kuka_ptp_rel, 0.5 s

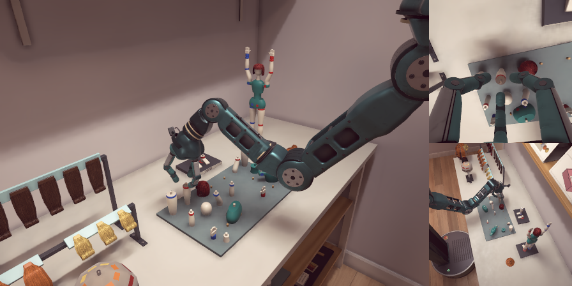R joints -15 31 95 20 -84 150, 582 171 105, 14 1 -99, -65 -76 -10, 39, tips 0 -28 152, 24 14 152, -24 14 153. Torso joints 598. Base. Camera -10 674 596, 61 -66 -44, -74 -67 -2

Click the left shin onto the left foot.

PTP_REL {A1 0.00, A2 -2.70, A3 -4.28, A4 0.40, A5 6.55, A6 -2.44}
GRIP(42.3)
SET_index({index_x 1.0, index_y 0.5, index_z 0.0})
